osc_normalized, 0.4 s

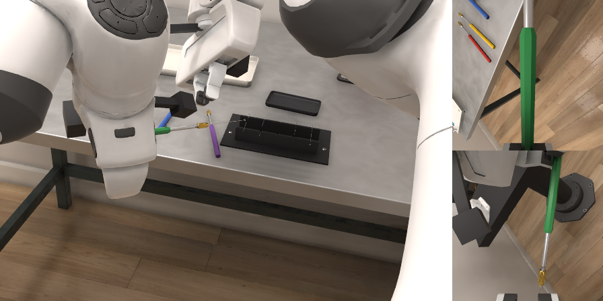R 573 -51 170, -73 -15 -67, 49 57 -66, 16. L 463 51 137, 44 35 -82, -64 -52 -57, 8. Camera -57 -245 516, 81 20 -56, 29 -95 8

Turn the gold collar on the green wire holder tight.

[0.099, -0.022, 0.005, 0.234, -0.208, 0.339, 0.59, 0.217, 0.177, -0.057, -0.225, 0.127, 0.307, 1.00]
